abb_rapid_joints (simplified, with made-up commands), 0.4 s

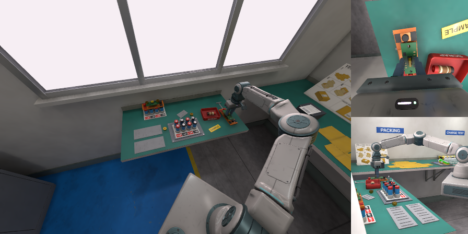R joints 14 72 64 66 -61 75 -4, 693 165 48, 0 1 -100, -74 67 1, 26. Torso joints 486. Base. Head 32 50. Camera -11 191 694, 55 34 -76, 53 -85 0
MoveAbsJ [13.5,71.5,64.0,65.7,-61.3,75.3,-3.9], v10, fine, tool0;
g_MoveTo 26.3;
Set_torso [486.3];
Set_base [0.0,0.0,0.0];
Set_head [32.2,49.8];

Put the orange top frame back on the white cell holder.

MoveAbsJ [13.4,71.7,63.8,65.6,-61.3,75.2,-3.9], v10, fine, tool0;
g_MoveTo 8.3;
